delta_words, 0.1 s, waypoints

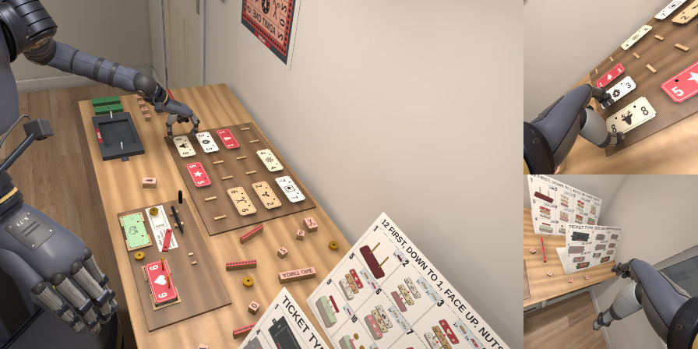R -201 475 314, 0 100 0, 92 0 -39, 96, tips 15 -12 123, 21 106 124, 4 106 125, -13 107 122, -28 104 102. L -195 823 1186, 3 100 1, -91 3 -42, 60, tips 16 -9 124, 24 -84 125, 6 -84 125, -10 -40 66, -22 -39 59. Base. Camera 882, 6 64 77, 100 -10 0

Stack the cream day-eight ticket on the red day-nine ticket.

R right 0 L down 8 near 1 tipaway 0 open 1t500500500i500500500m500500500r500500500l500500500 B500500500
